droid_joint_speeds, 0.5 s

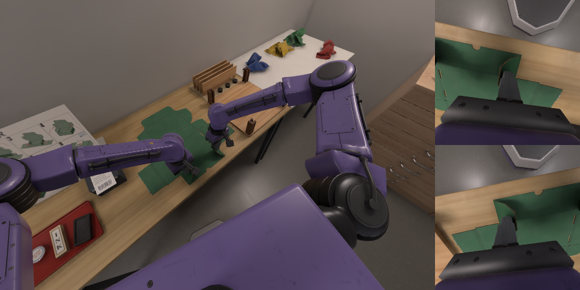R joints 104 46 50 107 -67 -66 57, 464 -203 61, -2 7 -100, -27 96 7, 0. L joints 95 12 63 99 -71 -70 121, 415 -31 62, 2 -6 -100, -27 96 -7, 0. Torso joints 773. Base. Camera 113 -32 695, 48 -24 -85, -45 -89 0

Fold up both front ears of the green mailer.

[-0.27, 0.03, 0.10, -0.17, 0.14, 0.26, -0.40, 1.00, -0.21, 0.08, -0.02, -0.02, -0.43, 0.40, -0.08, 1.00, -0.006, 0.000, 0.000, 0.000]
